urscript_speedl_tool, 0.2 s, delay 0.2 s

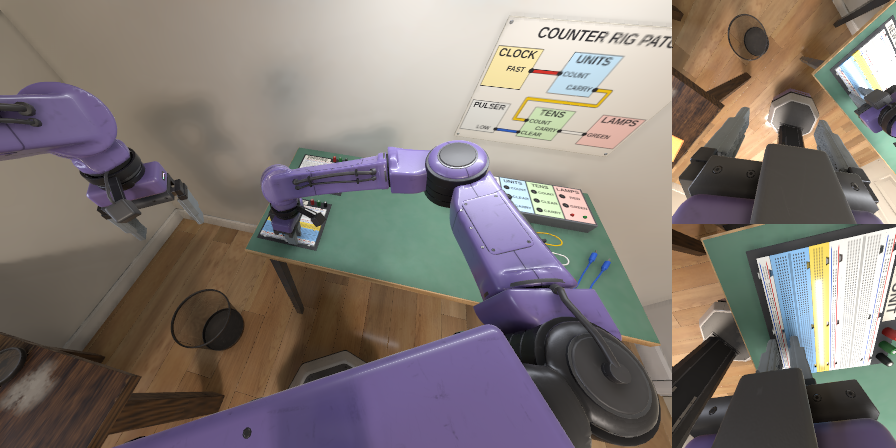R -119 575 358, 0 100 0, 24 0 97, 18. L -322 375 264, 0 100 0, 93 0 36, 94. Camera 1421, 0 82 57, 100 0 0

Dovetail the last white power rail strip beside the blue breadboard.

speedl(in_tool([-0.001, -0.035, 0.004, 0.00, 0.00, 0.00]), a=5) # right
rq_move(205) # right
speedl(in_tool([0.000, 0.000, 0.000, 0.00, 0.00, 0.00]), a=5) # left
rq_move(0) # left
